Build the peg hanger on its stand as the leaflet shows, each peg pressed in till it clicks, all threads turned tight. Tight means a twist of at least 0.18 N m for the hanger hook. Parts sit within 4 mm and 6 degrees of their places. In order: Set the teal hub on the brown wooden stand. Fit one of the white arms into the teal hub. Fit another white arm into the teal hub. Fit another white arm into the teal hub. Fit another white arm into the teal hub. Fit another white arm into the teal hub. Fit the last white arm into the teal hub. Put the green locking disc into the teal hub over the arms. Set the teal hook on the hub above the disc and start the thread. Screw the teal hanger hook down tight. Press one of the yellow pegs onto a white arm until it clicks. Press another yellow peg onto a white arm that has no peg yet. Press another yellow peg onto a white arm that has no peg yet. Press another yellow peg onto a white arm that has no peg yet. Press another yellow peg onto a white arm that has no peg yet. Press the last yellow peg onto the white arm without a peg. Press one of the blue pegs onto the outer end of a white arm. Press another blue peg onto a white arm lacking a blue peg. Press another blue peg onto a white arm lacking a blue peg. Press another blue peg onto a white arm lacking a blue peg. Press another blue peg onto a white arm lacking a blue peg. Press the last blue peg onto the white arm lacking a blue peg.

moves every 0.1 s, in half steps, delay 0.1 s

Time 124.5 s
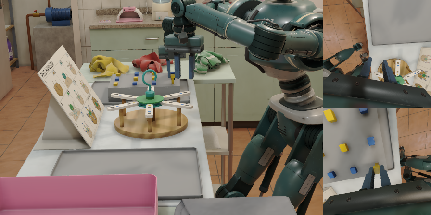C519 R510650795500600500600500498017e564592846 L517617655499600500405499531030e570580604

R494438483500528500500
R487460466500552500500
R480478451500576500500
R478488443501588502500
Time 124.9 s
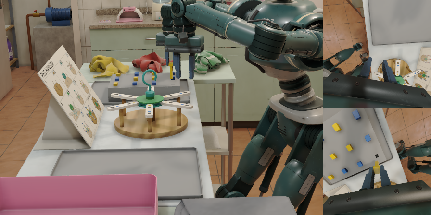C519 R508640788500600500593500462017e556593844 L517617656499600500405499531030e570580604

R479490442501592502500
R478490441499592503500
R477490442498592501500e439498469 Le502500499
R477490442498592501500
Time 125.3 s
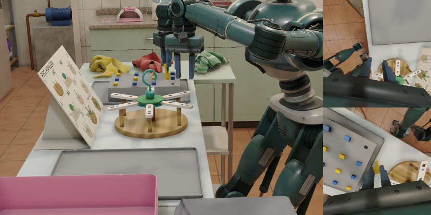C519 R503638775500600500548500412017e542594838 L517617656499600500405499531030e570580604

R478488441499592503500
R479490442499592503500
R479488442498594501500
R479490442498594501500
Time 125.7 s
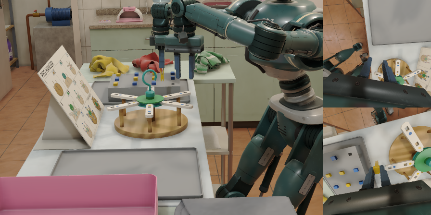C519 R498636763500600500482500402017e530594830 L517617655499600500405499531030e570580604

R478490441498592501500
R477488442498592501500e455490452
R478488443500592500500e456486447
R479490442501592502500
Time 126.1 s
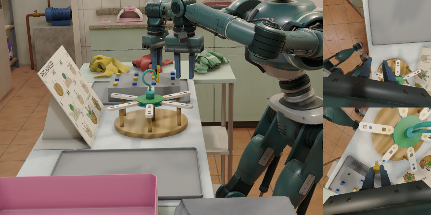C519 R493633750500600500424500435017e520592819 L517617655499600500405499531030e570580604

R479490442499590503500
R481494449498584501500
R484506458498570501500
R491518473498544501500
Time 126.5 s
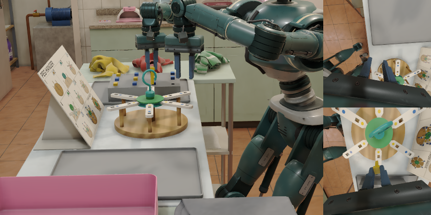C519 R489633739500600500400500490017e513591809 L517617655499600500405499531030e570580604

R494524487498520501500
R498518497500508500500
hold
hold
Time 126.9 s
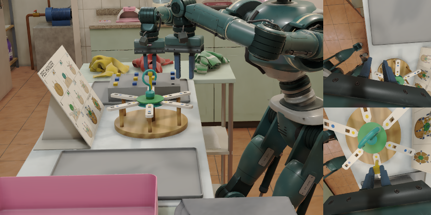C519 R489636738500600500400500500017e512593808 L517617656499600500405499531030e570580604

hold
R500506504497498499500
R500514507
R500518507497500499500
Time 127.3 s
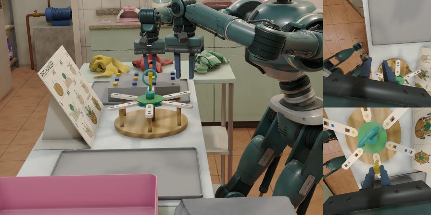C519 R489638738500600499400500500017e513593809 L517617655499600500405499531030e570580604

R500520504
R499518503
R500514500
R499508498
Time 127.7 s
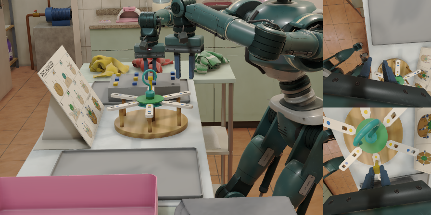C519 R489641739501600498400501500017e513595810 L517617655499600500405499531030e570580604

R500504500
hold
hold
R500510500
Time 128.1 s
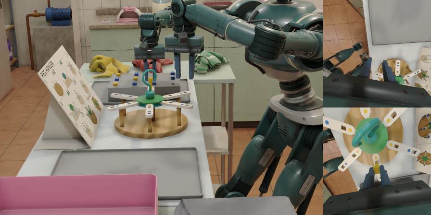C519 R489642739500600498400500500017e513595810 L517617655499600500405499531030e570580604

R502524499
R502540499
R502550499
R502546499499500498500
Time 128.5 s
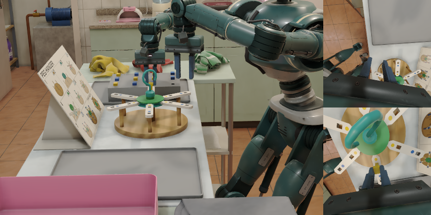C519 R489650739500600498400500500017e513598810 L517617655499600500405499531030e570580604

R502536499
R500528500
R500526500e501500502
R502526499e501500502
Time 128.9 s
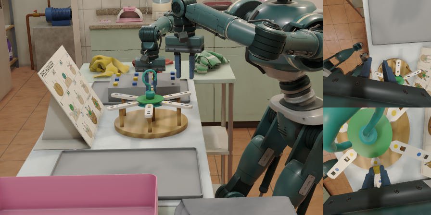C519 R489653739501600498400501500017e513599810 L517617656499600500405499531030e570580604

Re502506503
R502520499
R502516499
R500510500
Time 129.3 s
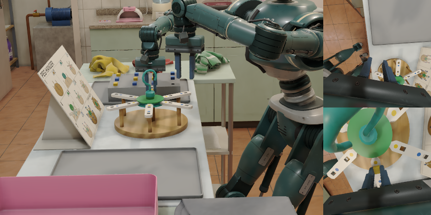C519 R489653739501600498400501500017e513599810 L517617656499600500405499531030e570580604

R500504500
R500502500
R500498500
R500496500
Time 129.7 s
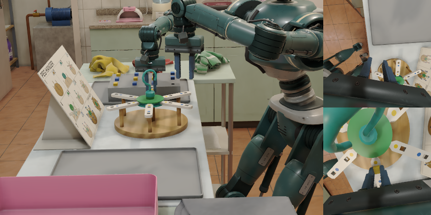C519 R489653739501600498400501500017e513599810 L517617655499600500405499531030e570580604

R500492500
hold
hold
hold
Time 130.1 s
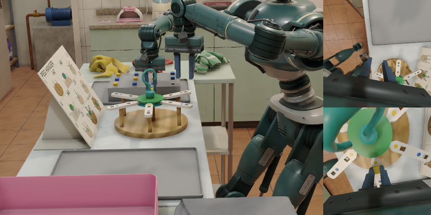C519 R489653739501600499400501500017e513598810 L517617655499600500405499531030e570580604

R502502499
R502504499498500501515
R500504500
hold
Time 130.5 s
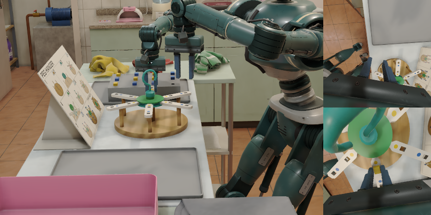C519 R489653739501600498400501500030e513599810 L517617656499600500405499531030e570580604

R500502500
R500498500
R500486500
R499470503500498500500
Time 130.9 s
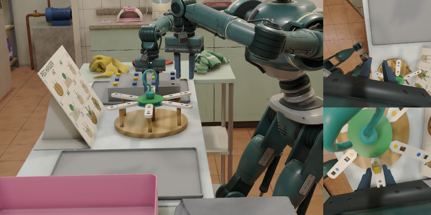C519 R489652739501600498400501500032e513598810 L517617655499600500405499531030e570580604

R495462510500484500500
R485464521500466500500
R473482537500440500500
R464500552501418502500
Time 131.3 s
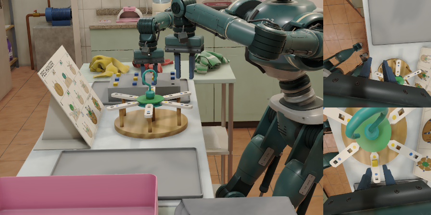C519 R486646743501600498403500475032e515596813 L517617655499600500405499531030e570580604

R459510560501406502500
R459510560503404501500
R459510560503404501500
R459510560500402500500
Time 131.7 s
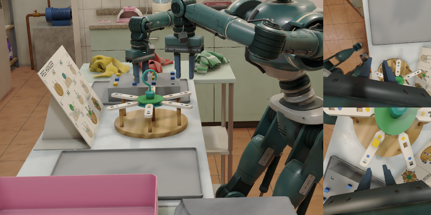C519 R477648756501600499442499419032e519597818 L517617655499600500405499531030e570580604

R457510561500402500500
R458510558501404502500e511492514
R458510558501402502500e508494509
R459510560500402500500
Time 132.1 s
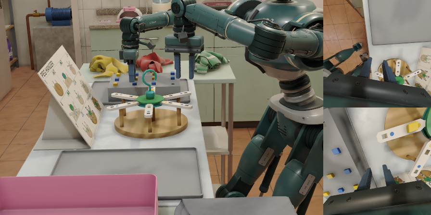C519 R468650769500600499510499401032e521597821 L517617655499600500405499531030e570580604

R460512561502402499500
R459510560501402502500
R458510558500402500500
R458510558502404499500
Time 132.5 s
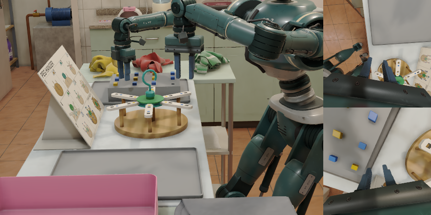C519 R459652782501600499573499432032e522597822 L517617655499600500405499531030e570580604

R458510558502404499500
R460508554500410500500
R472506543500430500500
R482504527501452502500
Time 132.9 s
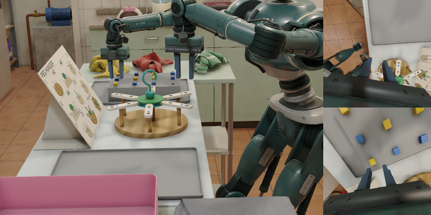C519 R451654793501600499599499488032e521598820 L517617655499600500405499531030e570580604

R489502513501476502500
hold
hold
hold
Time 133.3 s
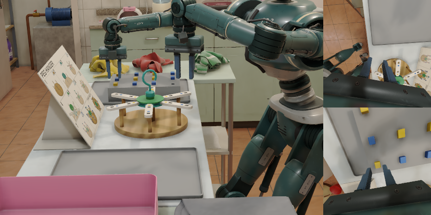C519 R450654795500600500600500499032e520598820 L517617655499600500405499531030e570580604

R503508501
R503518501
R503526501
R501530502
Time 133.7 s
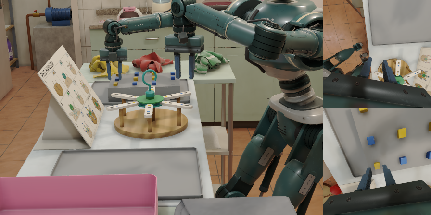C519 R450657795500600500600500499032e521599820 L517617655499600500405499531030e570580604

R501528502
R500522500
R502512499
R500504500500502500468
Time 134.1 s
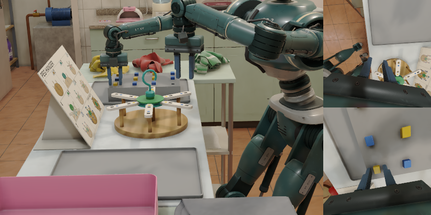C519 R450662795500600500600500499032e521601820 L517617655499600500405499531030e570580604

hold
R500500500500500500500
hold
R500496500
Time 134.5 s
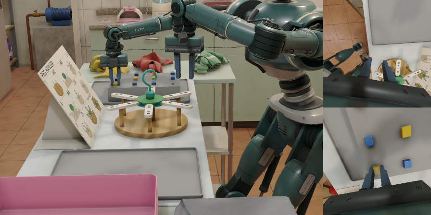C519 R450662795500600500600500498017e521601820 L517617655499600500405499531030e570580604

R500486500
R500468500
R500440500
R500418500e499468503
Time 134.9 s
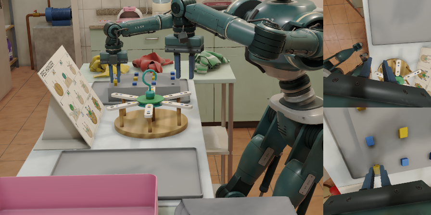C519 R450655795500600500600500498017e521599820 L517617655499600500405499531030e570580604

R506404494500494500500
R514404485502486499500
R529422466502470499500
R546444444499450498500
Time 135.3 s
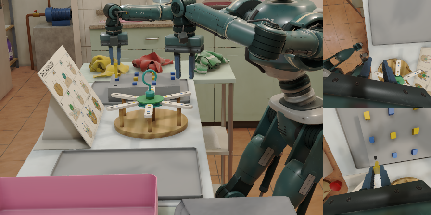C519 R454636791500600500599500510017e521592821 L517617655499600500405499531030e570580604

R564470424499430498500
R577490407501416497500
R583500401501410497500
R585502397499410498500
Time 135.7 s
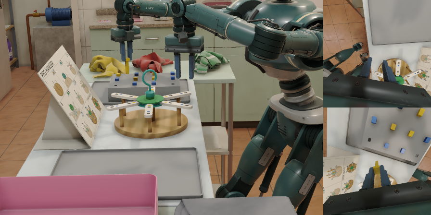C519 R469632773499600501577500564017e523592823 L517617655499600500405499531030e570580604

R585502397499410498500e485498483
R585502397500408496500e476494472
R585500397500408496500e471494464
R583502398499410498500e466496451
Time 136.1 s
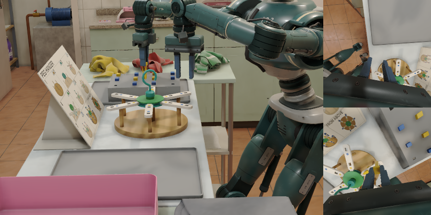C519 R487632751500600501520499598017e518591817 L517617655499600500405499531030e570580604

R582500399499410498500e462496446
R577500407499416498500
R562506425499432498500
R546516444499452498500
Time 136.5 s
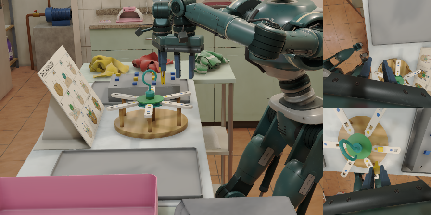C519 R503632732499600500461499592017e511590805 L517617655499600500405499531030e570580604

R525522468499472498500
R512526486500488500500
R504518495500496500500
hold
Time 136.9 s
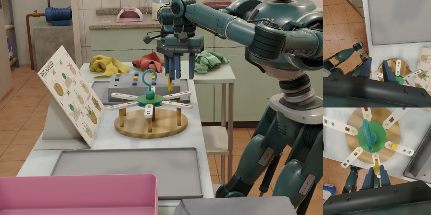C519 R507637728500600500449500586017e509592801 L517617656499600500405499531030e570580604

hold
hold
R500506500498504501500
R502514499496506500500
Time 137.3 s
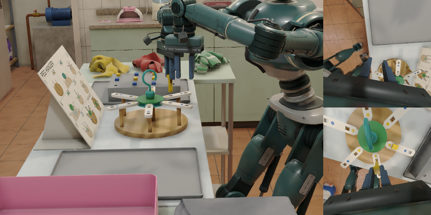C519 R507637727500600500450500586017e509593802 L517617655499600500405499531030e570580604

R502518499
R501518502
R500516500
R500514500
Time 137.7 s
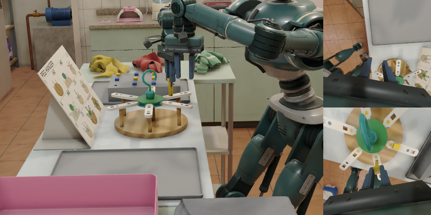C519 R507641727500600498451501587017e509595803 L517617655499600500405499531030e570580604

hold
hold
hold
R500512500
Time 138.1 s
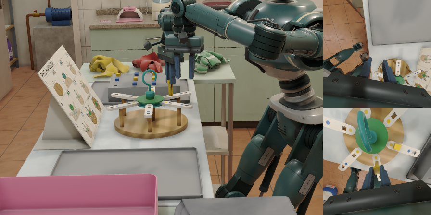C519 R507642727500600498451501587017e509595803 L517617655499600500405499531030e570580604

R500524500
R501540502
R501550502500498500500
R501546502
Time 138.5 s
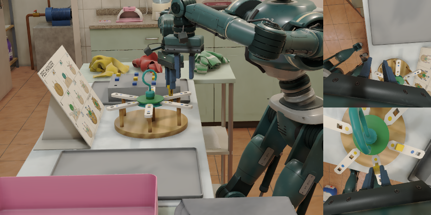C519 R507650728500600498451501587017e510599803 L517617655499600500405499531030e570580604

R503536501500498500500
R503528501
R503524501
R503524501
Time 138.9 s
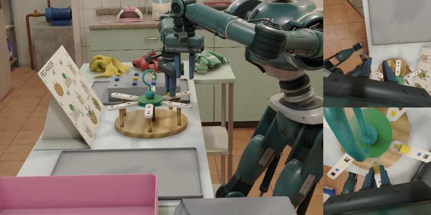C519 R507654727499600498450501587017e510601803 L517617655499600500405499531030e570580604

R503522501
R503514501
R503506501
R503502501
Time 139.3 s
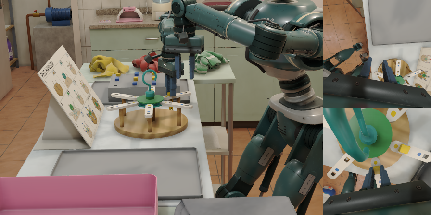C519 R507654727499600498450501587017e510601803 L517617655499600500405499531030e570580604

R503498501
R503494501
R503492501
hold
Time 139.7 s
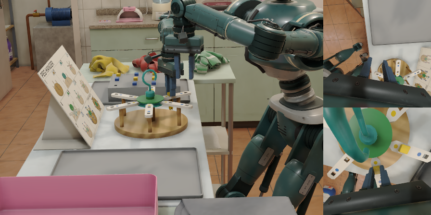C519 R507653728500600499450501587017e510601803 L517617655499600500405499531030e570580604

hold
hold
R503498501
R503502501498500501515
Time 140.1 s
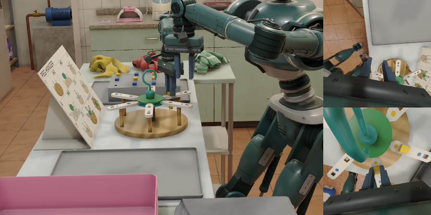C519 R507653728500600498450501587017e510601803 L517617655499600500405499531030e570580604

R503502501
R500500500500500500500
R499500498
R499498498
